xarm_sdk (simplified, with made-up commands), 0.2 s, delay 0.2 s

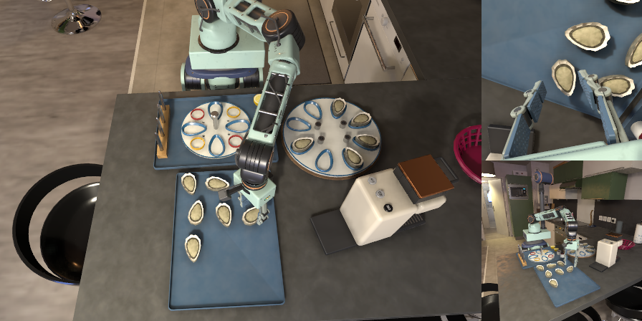R 662 97 77, 0 0 -100, -78 -63 1, 60. Base. Camera 1064 61 973, -54 1 -84, 3 100 -1
arm.set_servo_cartesian([661.8, 96.5, 76.8, 179.7, 0.0, -51.0])
arm.set_gripper_position(368)
base.move(0.0, 0.0, 0.0)

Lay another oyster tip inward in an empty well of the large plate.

arm.set_servo_cartesian([657.1, 95.9, 45.9, 179.9, -0.2, -52.3])
arm.set_gripper_position(371)
